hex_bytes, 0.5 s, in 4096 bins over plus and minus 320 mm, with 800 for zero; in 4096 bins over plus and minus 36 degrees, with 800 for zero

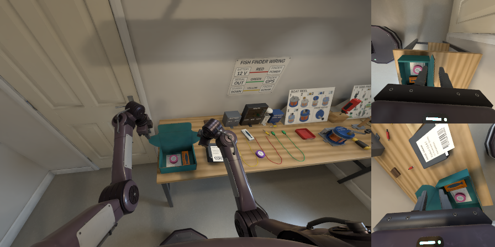R 100 577 447, -6 91 40, -35 36 -87, 30. L -215 554 470, 6 99 14, -12 -14 98, 30. Base. Camera 784, 0 70 71, 100 0 0

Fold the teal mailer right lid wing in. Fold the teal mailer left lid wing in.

7A87128055CD81343BB9E801804802800800800BA9800800800
